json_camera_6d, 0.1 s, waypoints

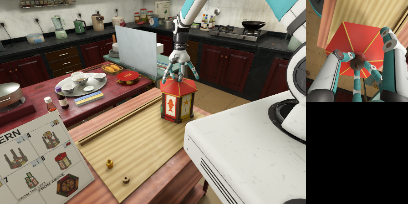R 135 -131 896, 2 87 50, -24 -48 84, 31, tips 0 -23 147, 89 -29 145, 14 19 147, -14 20 146, -96 -31 142. Base. Camera 642, -3 -83 -56
{"arm": {"position": [0.135, -0.131, 0.896], "rotation": [-0.971, 0.137, -0.197, -0.239, -0.479, 0.845], "gripper": 0.031, "thumb": [0.000, -0.023, 0.147], "index": [0.089, -0.029, 0.145], "middle": [0.014, 0.019, 0.147], "ring": [-0.014, 0.020, 0.146], "little": [-0.096, -0.031, 0.142]}, "base": [0.000, 0.000, 0.000]}

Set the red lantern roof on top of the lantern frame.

{"arm": {"position": [0.135, -0.131, 0.895], "rotation": [-0.969, 0.141, -0.205, -0.248, -0.478, 0.843], "gripper": 0.035, "thumb": [0.000, -0.025, 0.146], "index": [0.089, -0.029, 0.145], "middle": [0.016, 0.022, 0.146], "ring": [-0.016, 0.023, 0.145], "little": [-0.096, -0.031, 0.143]}, "base": [0.000, 0.000, 0.000]}
